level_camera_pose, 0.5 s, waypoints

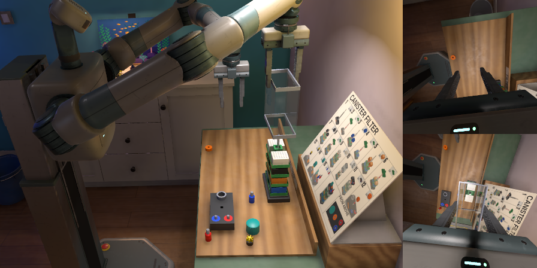R 221 481 1073, 0 100 0, 100 0 4, 72. L 81 670 1318, 0 100 0, 100 0 -1, 63. Base. Camera 1720, -3 52 85, 100 5 0
R555620518500600500600500504072 L520668580500600500600500499063 B500500500

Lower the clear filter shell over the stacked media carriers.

R555669519500600501600500499070 L520668579500600500600500499063
